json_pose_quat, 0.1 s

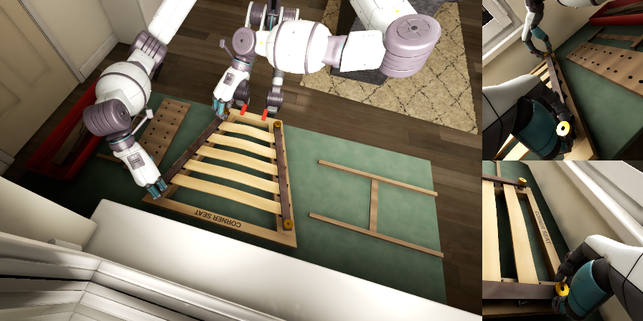R 919 -217 82, 0 0 -100, 73 69 0, 25, tips 21 35 153, 34 79 155, 9 81 155. L 563 -80 82, 0 0 -100, -95 30 0, 24, tips 21 -35 153, 34 -79 155, 9 -80 154. Base. Camera 1154 87 789, -47 -7 -88, -21 98 3
{"right": {"position": [0.919, -0.217, 0.082], "rotation": [0.002, 0.396, 0.918, -0.002], "gripper": 0.025, "thumb": [0.021, 0.035, 0.153], "index": [0.034, 0.079, 0.155], "middle": [0.009, 0.081, 0.155]}, "left": {"position": [0.563, -0.080, 0.082], "rotation": [0.002, -0.590, 0.807, 0.000], "gripper": 0.024, "thumb": [0.021, -0.035, 0.153], "index": [0.034, -0.079, 0.155], "middle": [0.009, -0.080, 0.154]}, "base": [0.000, 0.000, 0.000]}

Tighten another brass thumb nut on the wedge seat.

{"right": {"position": [0.917, -0.217, 0.081], "rotation": [0.001, 0.564, 0.826, -0.002], "gripper": 0.012, "thumb": [0.022, 0.049, 0.150], "index": [0.033, 0.072, 0.153], "middle": [0.008, 0.074, 0.153]}, "left": {"rotation": [0.002, -0.562, 0.827, 0.000], "thumb": [0.021, -0.033, 0.153], "index": [0.034, -0.081, 0.154], "middle": [0.009, -0.077, 0.154]}}
